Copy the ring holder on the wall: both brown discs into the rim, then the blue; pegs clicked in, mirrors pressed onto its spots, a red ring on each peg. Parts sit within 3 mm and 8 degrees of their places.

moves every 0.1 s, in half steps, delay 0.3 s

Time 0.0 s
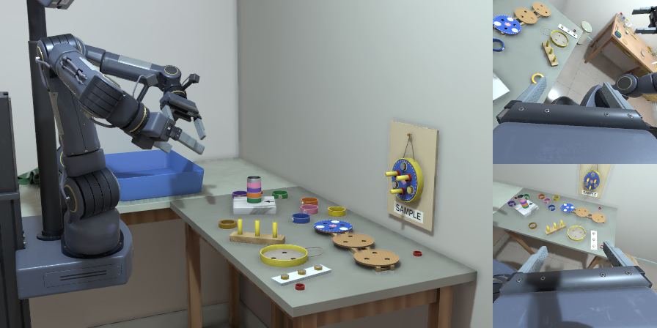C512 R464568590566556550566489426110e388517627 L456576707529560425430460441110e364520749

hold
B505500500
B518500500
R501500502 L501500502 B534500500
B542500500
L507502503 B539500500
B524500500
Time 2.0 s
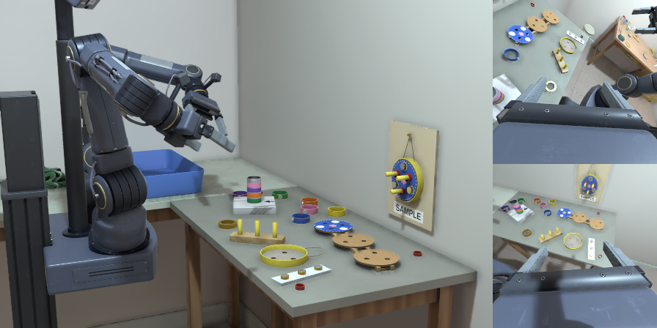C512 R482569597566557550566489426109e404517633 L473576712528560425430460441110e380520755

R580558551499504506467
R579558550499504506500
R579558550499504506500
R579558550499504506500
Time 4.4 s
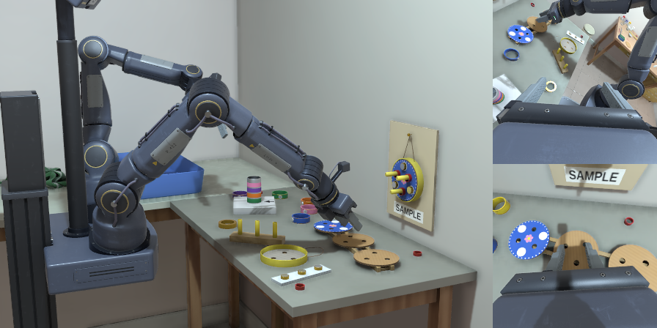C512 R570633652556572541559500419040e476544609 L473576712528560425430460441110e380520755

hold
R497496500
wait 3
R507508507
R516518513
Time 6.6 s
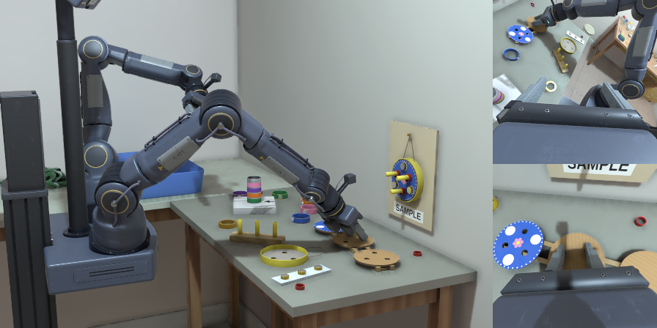C512 R574641655556572540558500419040e483550611 L473576712528560425430460441110e380520755

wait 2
R496478498e492490499
R488458496500502500500e480474499
R459454487500506500500
R429468479500508500500
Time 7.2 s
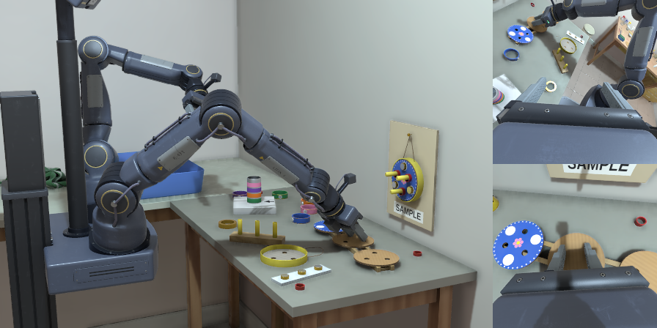C512 R574641655556572540558500419036e483550611 L473576712528560425430460441110e380521755

R405480469500510500500
R394488464500512500500
R389494463500514500500
R389496463501514502500
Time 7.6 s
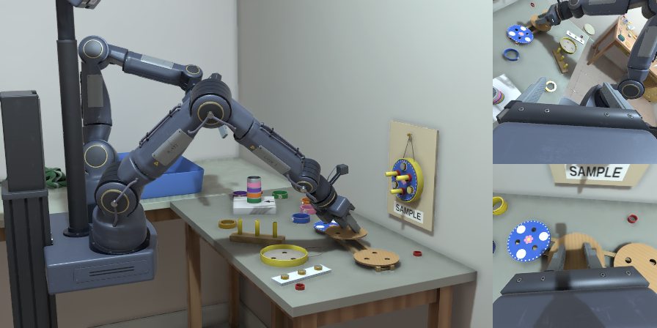C512 R567634653558572539556500417036e476543609 L473576712528560425430459441110e380520755

R389494463501512502500
R389494463500512500500
R394494467500512500500
R406496471500510500500
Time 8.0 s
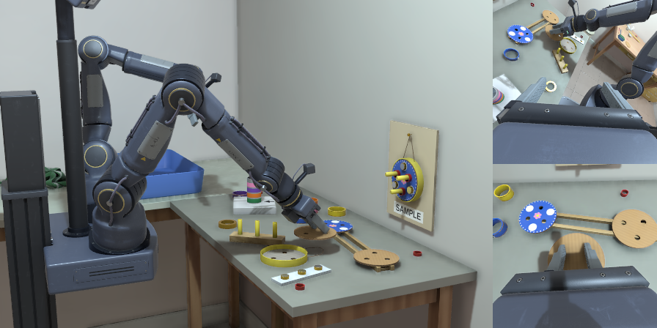C512 R542632644562572532546500411036e457533598 L473576712528560425430459441110e380520755

R431496478500508500500
R452498485500506500500
R475498493
R490498497
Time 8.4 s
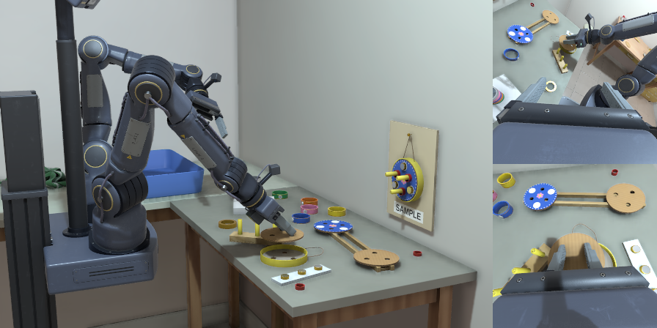C512 R524631638564572528540500408036e445530593 L473576712528560425430459441110e380520755

hold
hold
R513506491
R528516480
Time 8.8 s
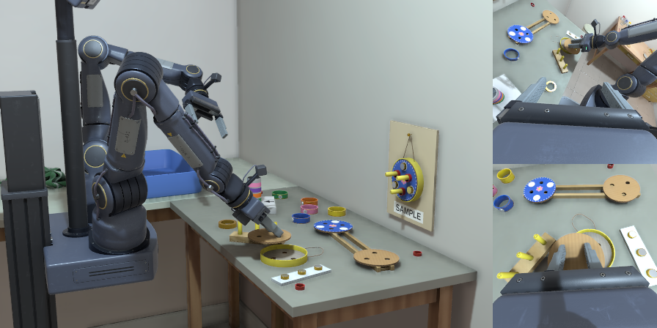C512 R517631636565572526538500407036e439528593 L473576712528560425430459441110e380520755

R538522474
R538524474
R526522482
R511520492
